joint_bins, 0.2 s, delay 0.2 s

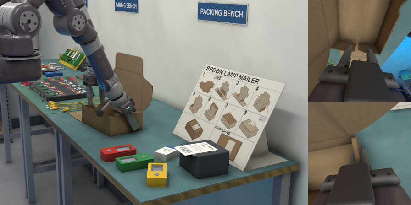R joints -12 39 96 17 -93 6 104, 507 -115 25, 49 0 -87, 0 -100 0, 14. L joints -11 48 36 74 0 22 -79, 465 112 83, -1 0 -100, -100 1 1, 47. Torso joints 832. Base. Camera -366 -1501 546, 56 79 -25, 82 -57 0

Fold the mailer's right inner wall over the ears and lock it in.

128 133 124 127 128 128 128 34 128 124 124 129 128 135 142 128 129 128 128 128
